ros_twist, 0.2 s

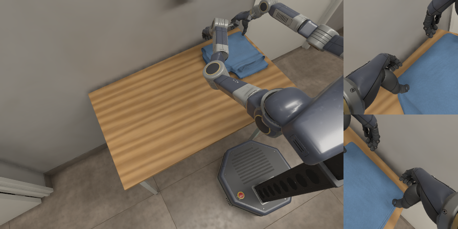R 740 -132 888, -2 4 -100, 94 33 -1, 62, tips 15 8 124, 21 86 125, 4 85 125, -13 86 122, -28 88 109. L 728 46 889, -1 -5 -100, -99 16 1, 62, tips 15 -8 124, 21 -85 126, 4 -85 126, -13 -86 122, -27 -88 109. Base. Camera -60 575 1794, 44 -12 -89, -39 -92 -7

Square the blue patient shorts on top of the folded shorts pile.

right_twist: {linear: {x: -0.014, y: -0.001, z: 0.056}, angular: {x: 0.00, y: 0.00, z: 0.00}}
right_gripper: {position: 0.062}
right_thumb: {thumb_x: 0.000, thumb_y: 0.000, thumb_z: 0.000}
right_index: {index_x: 0.000, index_y: 0.000, index_z: 0.000}
right_middle: {middle_x: 0.000, middle_y: 0.000, middle_z: 0.000}
right_ring: {ring_x: 0.000, ring_y: 0.000, ring_z: 0.000}
right_little: {little_x: 0.000, little_y: 0.000, little_z: 0.000}
left_twist: {linear: {x: -0.015, y: 0.002, z: 0.052}, angular: {x: 0.01, y: -0.02, z: 0.00}}
left_gripper: {position: 0.062}
left_thumb: {thumb_x: 0.000, thumb_y: 0.000, thumb_z: 0.000}
left_index: {index_x: 0.000, index_y: 0.000, index_z: 0.000}
left_middle: {middle_x: 0.000, middle_y: 0.000, middle_z: 0.000}
left_ring: {ring_x: 0.000, ring_y: 0.000, ring_z: 0.000}
left_little: {little_x: 0.000, little_y: 0.000, little_z: 0.000}
cmd_vel: {linear: {x: 0.000, y: 0.000}, angular: {z: 0.00}}
